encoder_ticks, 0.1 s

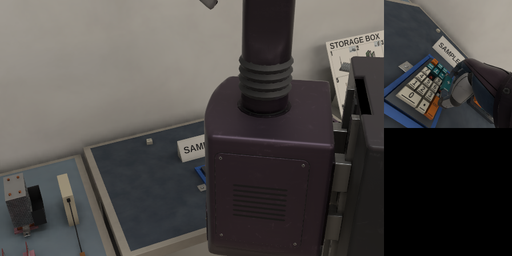R joints -52 10 53 136 26 -64 30, 143 -442 47, 3 -2 -100, 60 -80 4, 20, tips 13 16 91, 14 60 92, 5 36 57, -8 35 51, -18 34 46. Torso joints 708. Base. Camera 16 530 758, 20 -83 -52, -98 -21 -4
1456,2159,2647,3591,2342,1318,2393,20,13,16,91,14,60,92,5,36,57,-8,35,51,-18,34,46,708,0,0,2048

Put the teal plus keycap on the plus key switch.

1461,2142,2643,3583,2324,1318,2400,17,13,17,89,14,56,91,5,36,58,-9,35,50,-18,34,46,707,0,0,2048
